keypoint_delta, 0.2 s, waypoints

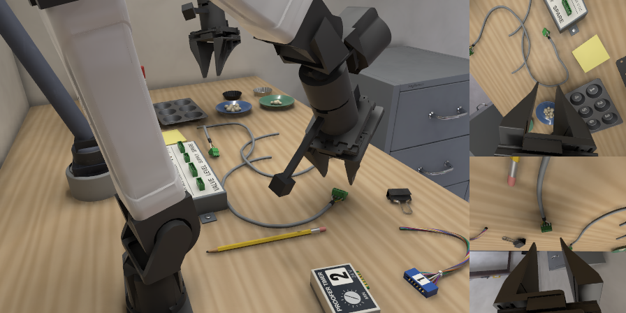R 147 292 499, 36 82 45, -78 1 62, 42. L -61 194 800, 9 96 -25, -91 19 38, 32. Camera 1103, -2 45 89, 100 5 0

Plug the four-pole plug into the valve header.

R499503500503498502503498502 L500500500
